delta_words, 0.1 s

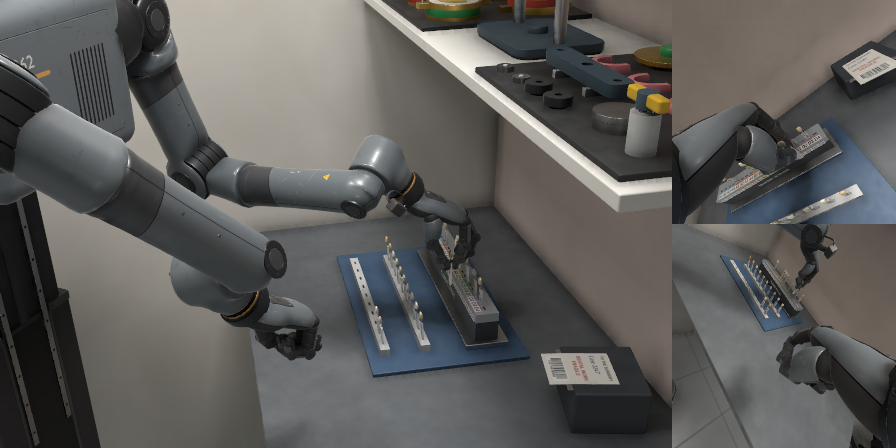R -94 647 882, 1 100 0, 78 0 62, 0, tips 36 77 95, 30 110 121, 6 41 65, -13 37 59. L 167 654 1176, 7 100 1, -98 7 -20, 7, tips 23 -42 122, 24 -55 124, 6 -76 125, -15 -76 121. Base. Camera 804, -2 44 90, 100 4 0

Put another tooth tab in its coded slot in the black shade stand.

R right 0i500500500m500500500r500500500 L right 33 down 1 away 1 tipaway 0 close 7t502483492i499513494m500500500r500500500 B500500500
